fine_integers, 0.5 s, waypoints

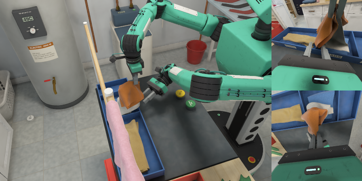R 639 -73 200, -1 8 -100, 0 -100 -8, 4. L 614 -31 105, 88 33 -34, 24 -93 -28, 32. Base. Camera 828 675 923, -17 -68 -71, -96 29 -5
63948,-7290,20035,-30571,-9,116,360,61396,-3129,10499,-23036,-641,-15376,3195,0,0,0

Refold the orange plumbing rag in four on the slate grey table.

63933,-7316,20029,-30583,-6,112,15,61608,-3296,11184,-23067,-625,-15354,1995,3,-45,-2
